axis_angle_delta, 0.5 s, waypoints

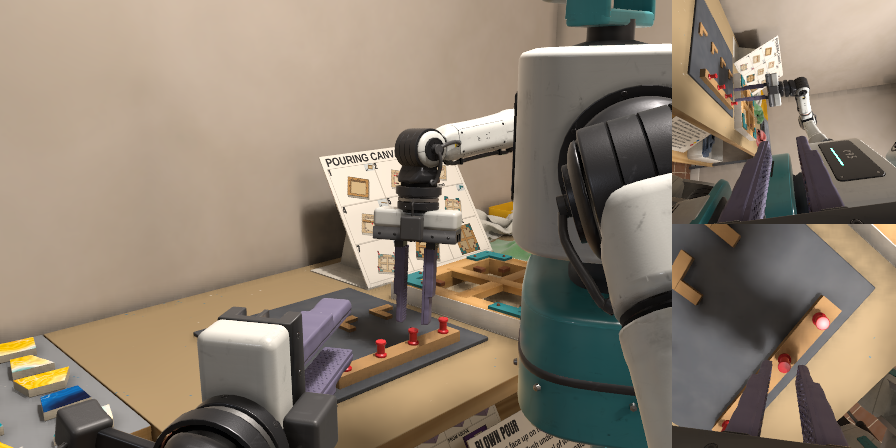R 316 -293 74, 1 12 -99, -100 4 -1, 28. L 270 227 250, 0 -100 0, 1 0 100, 30. Base. Camera 104 704 458, 31 -92 -23, -95 -32 -2

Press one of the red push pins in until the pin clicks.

right position: 0.0 0.1 -1.7; rotation: 0.21 0.67 0.72 0.7
left rotation: -0.73 0.12 -0.67 0.2
base: 0.0 0.0 0.0
